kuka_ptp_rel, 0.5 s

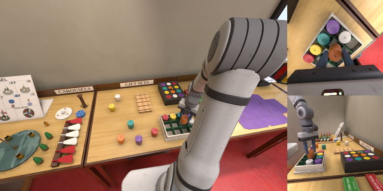R joints 27 16 131 0 34 16, 399 -172 103, -1 1 -100, -69 -72 0, 41. Torso joints 489. Base. Camera 6 138 705, 71 -10 -69, -14 -99 0

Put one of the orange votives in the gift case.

PTP_REL {A1 -0.06, A2 1.39, A3 0.13, A4 0.01, A5 -1.50, A6 0.05}
GRIP(37.9)
